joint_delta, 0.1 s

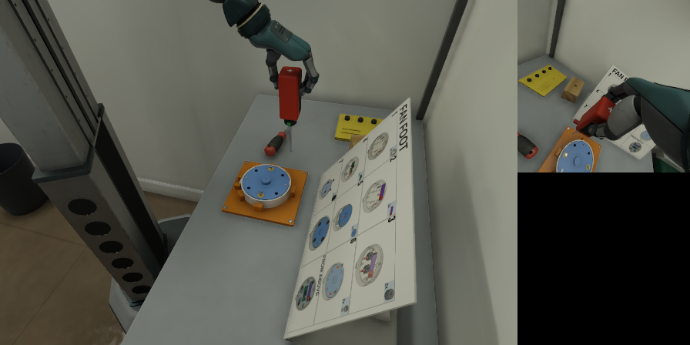R joints 23 56 136 -50 11, 418 -130 277, 6 9 -99, 85 -53 0, 37, tips 15 19 125, 24 71 126, 6 72 125. Torso joints 956. Base. Camera 248 -704 632, 11 69 -71, 98 -21 -5

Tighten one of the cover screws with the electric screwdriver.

R524526542436499485t501514498i499493499m500494498 B500500500
